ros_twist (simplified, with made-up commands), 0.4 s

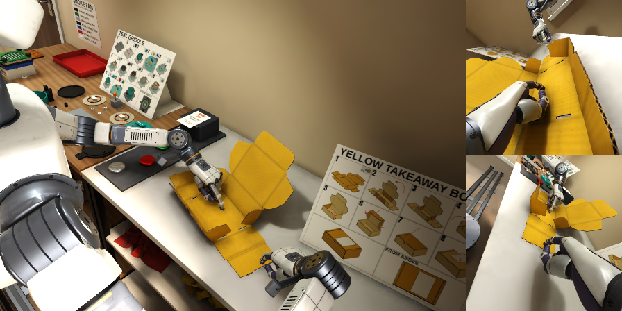R 495 -288 827, 3 8 -100, 25 96 9, 0, tips 32 78 95, 29 110 121, 5 40 64, -10 38 59, -22 38 54. L 528 76 792, 7 -25 -96, -26 93 -26, 0, tips 33 -78 95, 29 -110 121, 5 -40 64, -10 -38 59, -22 -38 55. Base. Camera 72 -609 1575, 50 64 -59, 81 -58 6

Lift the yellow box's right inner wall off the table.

right_twist: {linear: {x: -0.003, y: -0.012, z: 0.000}, angular: {x: -0.05, y: 0.03, z: 0.03}}
right_gripper: {position: 0.000}
right_thumb: {thumb_x: 0.000, thumb_y: 0.000, thumb_z: 0.000}
right_index: {index_x: 0.000, index_y: 0.000, index_z: 0.000}
right_middle: {middle_x: 0.000, middle_y: 0.000, middle_z: 0.000}
right_ring: {ring_x: 0.000, ring_y: 0.000, ring_z: 0.000}
right_little: {little_x: 0.000, little_y: 0.000, little_z: 0.000}
left_twist: {linear: {x: 0.000, y: 0.000, z: 0.000}, angular: {x: 0.00, y: 0.00, z: 0.00}}
left_gripper: {position: 0.000}
left_thumb: {thumb_x: 0.000, thumb_y: 0.000, thumb_z: 0.000}
left_index: {index_x: 0.000, index_y: 0.000, index_z: 0.000}
left_middle: {middle_x: 0.000, middle_y: 0.000, middle_z: 0.000}
left_ring: {ring_x: 0.000, ring_y: 0.000, ring_z: 0.000}
left_little: {little_x: 0.000, little_y: 0.000, little_z: 0.000}
cmd_vel: {linear: {x: 0.000, y: 0.000}, angular: {z: 0.000}}
